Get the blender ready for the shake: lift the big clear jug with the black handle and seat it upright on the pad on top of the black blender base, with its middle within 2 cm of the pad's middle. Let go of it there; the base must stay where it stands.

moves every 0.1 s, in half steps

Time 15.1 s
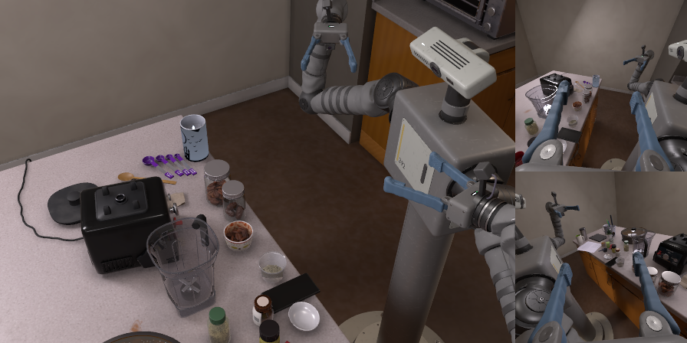C543 R548710582488521403401501513124e545779643 L575694456439512578579507561124e640762381

hold
R493502489502500501500
R480508475505498504495
R460514452512496508500
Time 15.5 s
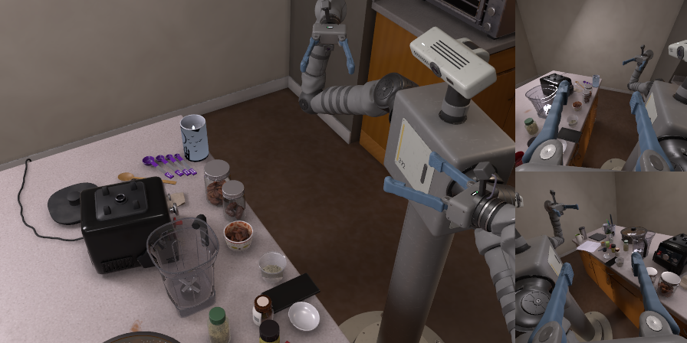C543 R547711581488522403401500512119e545779643 L575694456439512578579507561124e640762381

R442520430517494512495
R428524413521494513500
R419528402523494513495e477464501
R417528397523494515500e467454498
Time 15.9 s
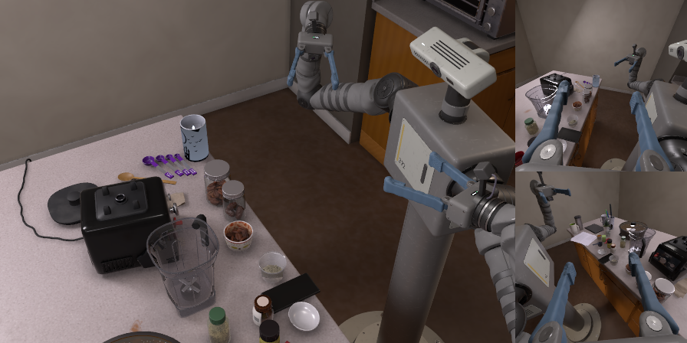C543 R534715565491534407401492507109e543775645 L575694456439512578579507561124e640762381

R415528395524494516495e459448492
R415528396524494516500e454442486
R413530396524496516494e446440473
R413530396523496515500e440442458
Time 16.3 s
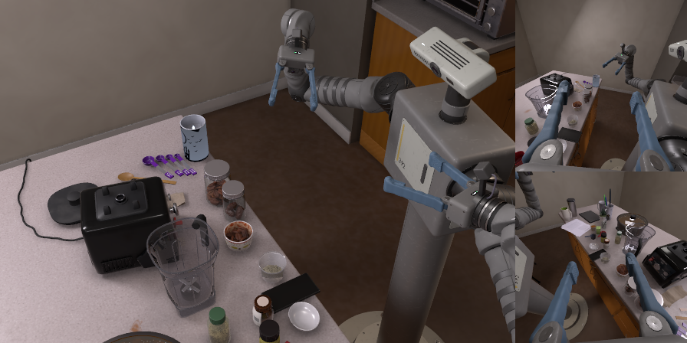C543 R520720548491547412402482501098e535765642 L575694456439512578579507561124e640762381

R413528396523494515495e435444445
R413528396524494518500e434446434
R413528396524494518495
R413528394524494518500
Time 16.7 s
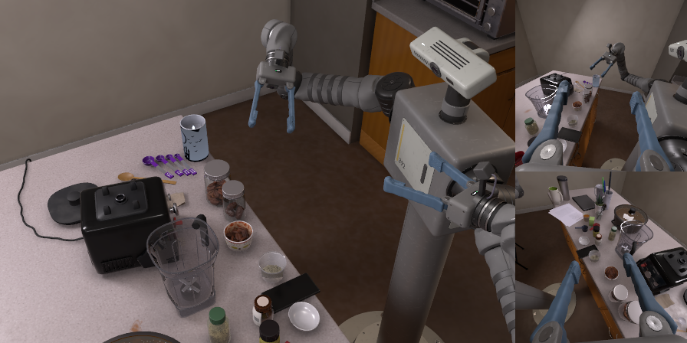C543 R505725530490558419404474493088e524755632 L575694456439512578579507561124e640762381

R415528395524494516495
R415530396528494519500
R417532397531492520495
R419534402533492523500e458436404
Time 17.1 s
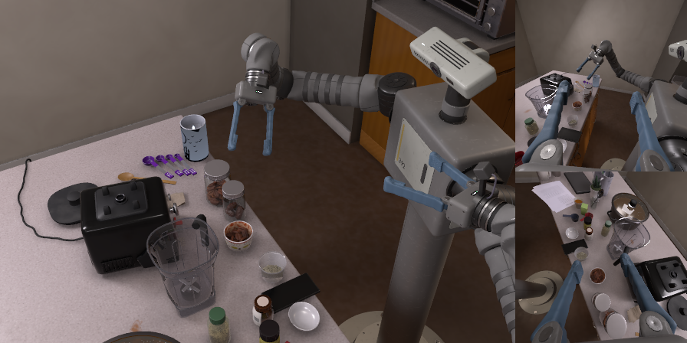C543 R491730513488570430407467483078e515745618 L575694456439512578579507561124e640762381

R424536408533492523500e465440403
R428542409528494519500
R431548406521496515500
R434558407515496511500
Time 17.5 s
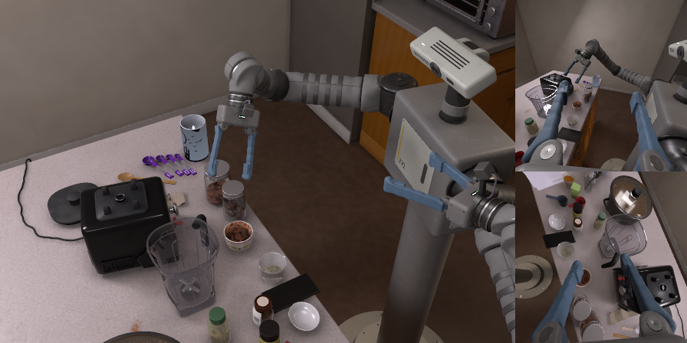C543 R479738497483579441412462473078e510736601 L575694456439512578579507561124e640762381

R443566413514496510500
R458562431512496510500
R472552449510498509500
R486534471506500506500
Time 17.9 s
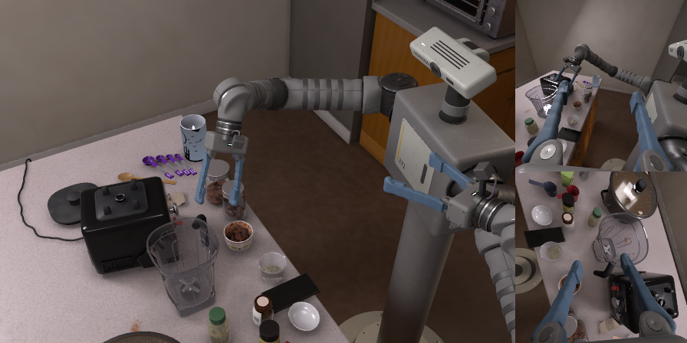C543 R471748486481582447414459469078e508736590 L575694456439512578579507561124e640762381

R494518486
hold
hold
hold
R497512491
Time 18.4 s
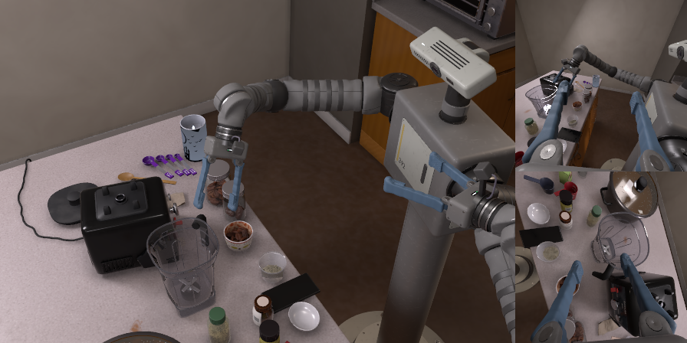C543 R471749485479583447415459468078e508737588 L575694456439512578579507561124e640762381

R495526482
R490548470e501532475
R487560460e501540469
R485572454e503546463
